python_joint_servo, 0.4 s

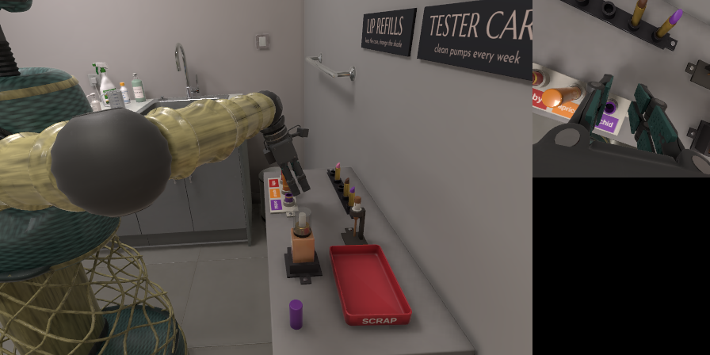R joints 104 26 79 109 -98 -75 -109, 729 61 75, 34 8 -94, 23 -97 0, 36. Torso joints 549. Camera 734 -711 473, -11 89 -44, 99 9 -5
arm.servo_j([1.823, 0.461, 1.387, 1.903, -1.719, -1.311, -1.900])
arm.gripper.move(0.036)
torso.move(0.549)

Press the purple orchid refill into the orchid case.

arm.servo_j([1.827, 0.438, 1.399, 1.694, -1.686, -1.294, -2.067])
